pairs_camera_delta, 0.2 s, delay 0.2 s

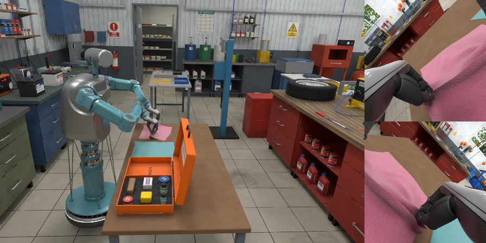R -217 77 1919, -1 94 34, 100 0 3, 0, tips 14 35 123, 21 42 123, 4 47 125. L -223 7 2115, -2 94 34, -100 0 -3, 0, tips 15 -35 125, 19 -48 125, 3 -46 125. Base. Camera 1580, 3 -94 -34

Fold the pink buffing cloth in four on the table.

R: position x=+0 y=+0 z=+0 thumb thumb_x=+2 thumb_y=+12 thumb_z=-4 index index_x=-1 index_y=-6 index_z=-2 middle middle_x=+1 middle_y=-5 middle_z=-3 | L: position x=+0 y=+0 z=+0 grip=+1 thumb thumb_x=+2 thumb_y=-19 thumb_z=-7 index index_x=+0 index_y=+12 index_z=-5 middle middle_x=+2 middle_y=+4 middle_z=-3 | base forward=+0 left=+0 turn_left=+0.0
